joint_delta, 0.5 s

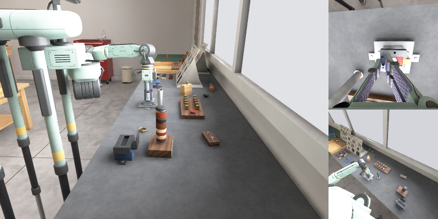R joints -100 103 74 130 -118 -91 -17, 514 152 53, -2 -14 -99, 26 96 -14, 11. Torso joints 600. Base. Camera 377 -977 417, 18 92 -36, 98 -20 0

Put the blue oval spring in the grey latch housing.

R499497504501504501501498 B500500500
